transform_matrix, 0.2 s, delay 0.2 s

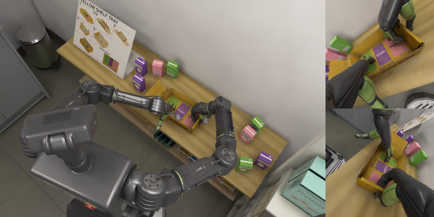R 520 -238 825, -15 -8 -99, 24 96 -12, 7, tips 17 31 124, 22 52 122, 6 53 122, -9 43 52, -22 42 51. L 458 -84 823, -27 4 -96, -96 11 27, 96, tips 15 36 106, 21 -130 107, 5 -131 108, -12 -131 104, -30 -123 86. Base. Camera -111 -340 2116, 43 20 -88, 40 -92 -1
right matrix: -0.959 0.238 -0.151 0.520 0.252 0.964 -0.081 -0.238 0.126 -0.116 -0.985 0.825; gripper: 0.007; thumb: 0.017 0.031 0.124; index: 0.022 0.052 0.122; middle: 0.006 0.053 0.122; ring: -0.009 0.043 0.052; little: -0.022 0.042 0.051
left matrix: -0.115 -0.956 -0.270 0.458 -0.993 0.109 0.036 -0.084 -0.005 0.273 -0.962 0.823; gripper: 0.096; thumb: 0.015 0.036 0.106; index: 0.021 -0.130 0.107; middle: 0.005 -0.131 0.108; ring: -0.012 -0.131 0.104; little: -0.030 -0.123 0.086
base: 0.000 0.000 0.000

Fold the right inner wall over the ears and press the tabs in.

right matrix: -0.951 0.245 -0.191 0.516 0.261 0.963 -0.065 -0.241 0.168 -0.112 -0.979 0.804; gripper: 0.000; thumb: 0.021 0.072 0.103; index: 0.020 0.042 0.118; middle: 0.005 0.041 0.116; ring: -0.010 0.043 0.057; little: -0.022 0.042 0.050
left matrix: -0.117 -0.949 -0.293 0.457 -0.993 0.111 0.038 -0.085 -0.003 0.296 -0.955 0.820; middle: 0.005 -0.126 0.111; little: -0.031 -0.125 0.083
